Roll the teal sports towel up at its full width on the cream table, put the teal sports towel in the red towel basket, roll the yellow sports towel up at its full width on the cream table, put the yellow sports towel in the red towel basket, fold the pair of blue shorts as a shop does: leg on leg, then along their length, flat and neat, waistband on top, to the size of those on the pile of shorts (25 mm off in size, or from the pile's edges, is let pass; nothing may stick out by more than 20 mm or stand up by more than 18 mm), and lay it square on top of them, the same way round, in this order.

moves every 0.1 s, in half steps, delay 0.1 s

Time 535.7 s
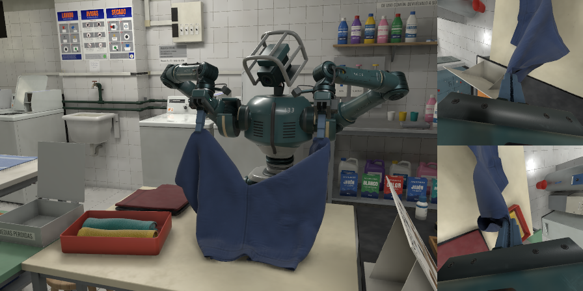C513 R479563560485586451475449418004e448521651 L571563531484586452528550582003e647530586

R482436503481504505500 L514434489481496507500
R484438503481502505500 L514436489481498507500
R484438501481500505500e499490529 L513440492481500505500e515488520
R484440501481500505500 L513440494481500505500
R484438503481500507500 L513440494481500505500
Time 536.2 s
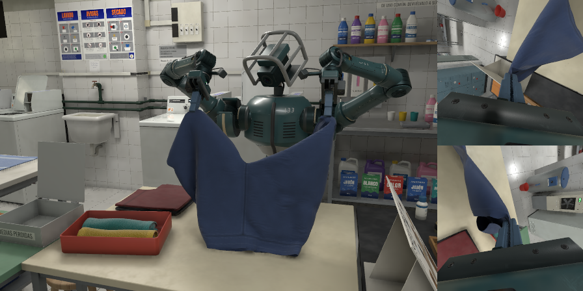C513 R475546561480575437477434428004e447519659 L575546529480576438523565572003e652528590

R486438502481500507500 L513440492481500505500
R486438500481502507500 L513438490481500505500
R484438501481502505500e501492520 L513438492481500505500
R484438503481500505500e502492522 L513438492481500507500
R484442503483500505500 L513440494481498505500
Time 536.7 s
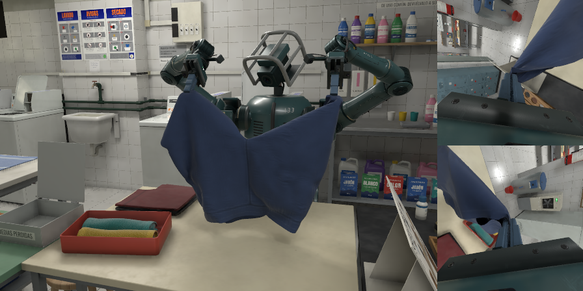C513 R471530561476563426480422441004e447518664 L578530527476563426519578560003e654527593

R490464502488500504500 L510462496
R496484501 L504486497496500501500
R500498500
hold
hold
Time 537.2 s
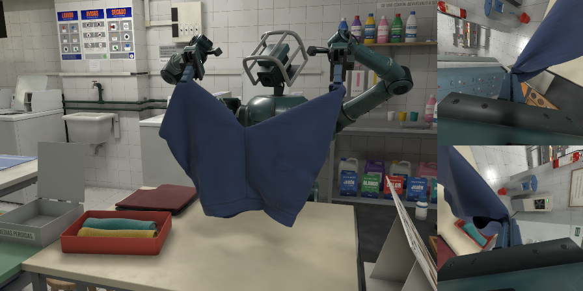C513 R470524561475557422482418446004e446517666 L579524526475558422518582555003e655526595

hold
hold
hold
hold
hold
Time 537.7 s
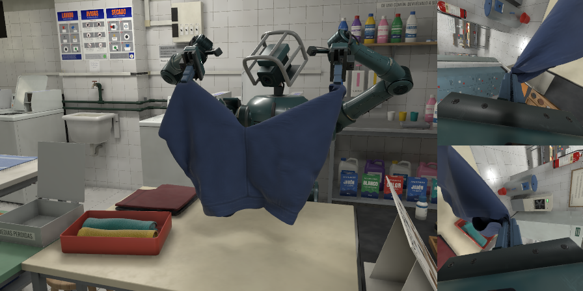C513 R470524561475557422482418446004e446517666 L579524526475558422518582555003e655526595

hold
hold
hold
hold
hold
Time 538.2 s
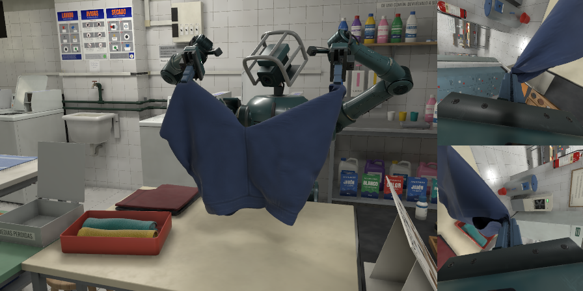C513 R470524561475557422482418446004e446517666 L579524526475558422518582555003e655526595

hold
hold
hold
hold
hold
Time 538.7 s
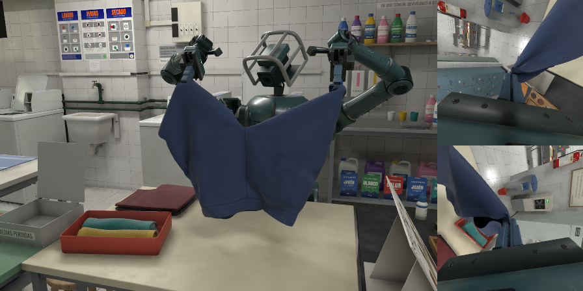C513 R470524561475557422482418446004e446517666 L579524526475558422518582555003e655526595

hold
hold
hold
hold
hold
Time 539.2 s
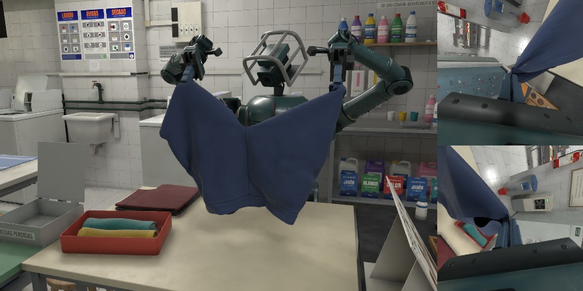C513 R470524561475557422482418446004e446517666 L579524526475558422518582555003e655526595

hold
hold
hold
hold
hold
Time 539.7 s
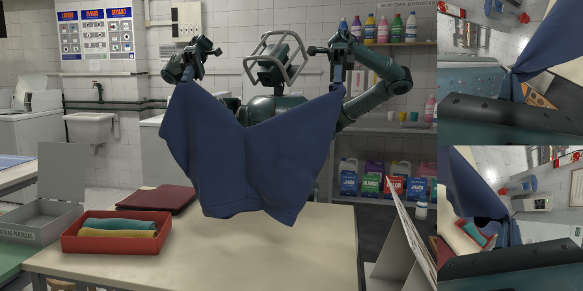C513 R470524561475557422482418446004e446517666 L579524526475558422518582555003e655526595

hold
hold
hold
hold
hold
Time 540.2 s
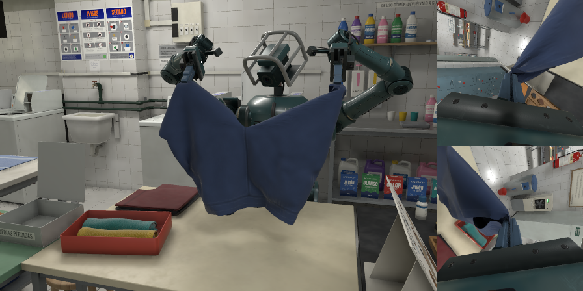C513 R470524561475557422482418446004e446517666 L579524526475558422518582555003e655526595

hold
hold
hold
hold
hold
